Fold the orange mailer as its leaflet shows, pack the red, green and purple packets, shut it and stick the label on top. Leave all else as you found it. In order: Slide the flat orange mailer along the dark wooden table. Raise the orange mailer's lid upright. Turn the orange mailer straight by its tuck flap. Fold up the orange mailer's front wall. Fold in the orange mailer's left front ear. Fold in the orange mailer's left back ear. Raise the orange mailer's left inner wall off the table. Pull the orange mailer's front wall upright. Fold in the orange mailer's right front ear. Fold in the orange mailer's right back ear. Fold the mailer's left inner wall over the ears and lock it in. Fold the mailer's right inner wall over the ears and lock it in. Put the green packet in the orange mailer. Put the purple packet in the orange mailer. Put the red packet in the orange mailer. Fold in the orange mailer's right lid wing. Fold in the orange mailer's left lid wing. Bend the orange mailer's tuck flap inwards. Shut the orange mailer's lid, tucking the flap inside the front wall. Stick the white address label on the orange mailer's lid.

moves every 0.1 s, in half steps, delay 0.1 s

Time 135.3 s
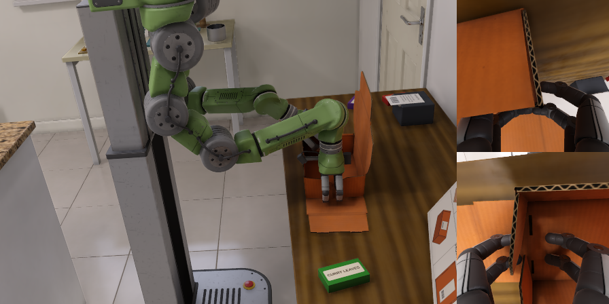C529 R550712549500600500511500599036t518474631i518526631m482526630r482474631e476658534 L560699605578562492523484596007t519515630i518492625m482494628r482506627e441660641

hold
hold
L495528504t500495498i500501500m500507498r500494498
L495516504t500499500i500501500m500501500r500499500
L496506502496498507500t500501500i500499500m500499500r500501500
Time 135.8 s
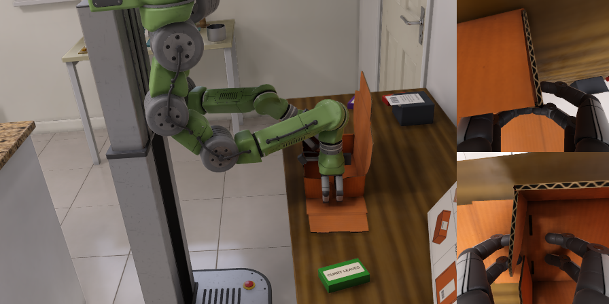C529 R550713549500600500511500599036t518474631i518526631m482526630r482474631e476658534 L560699605578563492523484596007t519516630i518492625m482494628r482506627e441660641

L496498502495498504500t500502500i500498500m500499500r500502500
L496494502t500502499i500497500m500499499r500503500
L498492503497498501500t500503499i500496500m500498499r500504500
L499492502498498499500t500505500i500493502m500491501r500511502
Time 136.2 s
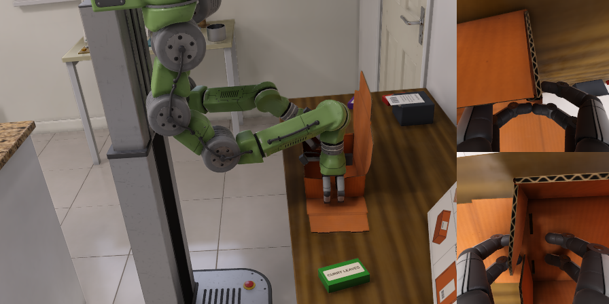C529 R551713549500600500511501599036t518474631i518526631m482526630r482474631e476658534 L559699606576564491523486596012t519518630i518490625m482492628r482507627e441660641

Lt500503501i500494504m500490502r500512503
Lt500500501i500494504r500509503
Lt500497500i500496503m500495501r500504502
L498502499
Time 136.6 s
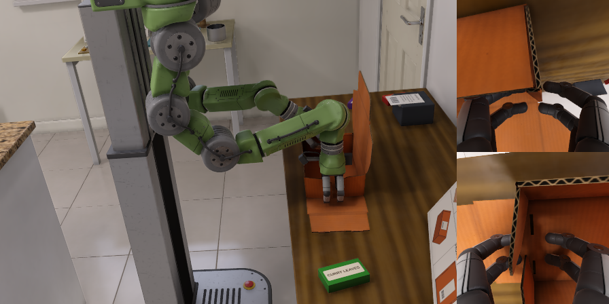C529 R550713549500600500511501599036t518474631i518526631m482526630r482474631e476658534 L559698606576564492522487597022t519521631i518483629m482483630r482518630e440660641

hold
Rt500498500i500502500m500502500r500498500 L498500499499500502500t500502501i500497501m500497501r500502501
Rt500494501i500507501m500507501r500493501 L500500500498496508500t500508501i500492501m500492501r500508501
L503502499497492517500t500513501i500486501m500487501r500513500
